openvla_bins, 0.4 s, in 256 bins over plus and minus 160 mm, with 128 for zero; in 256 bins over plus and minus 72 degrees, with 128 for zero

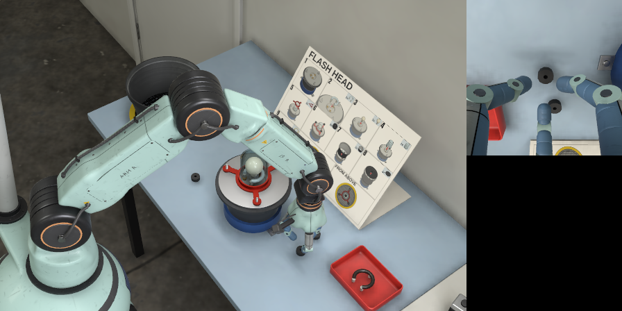R 173 207 1610, -1 67 74, -9 -74 67, 33, tips 0 -25 147, 21 12 146, -21 12 146. Base. Camera 1408, 0 -66 -75

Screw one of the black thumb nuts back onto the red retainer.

128 131 132 128 128 128 60 128 128 128 128 128 128 128 128 128 128 128 128
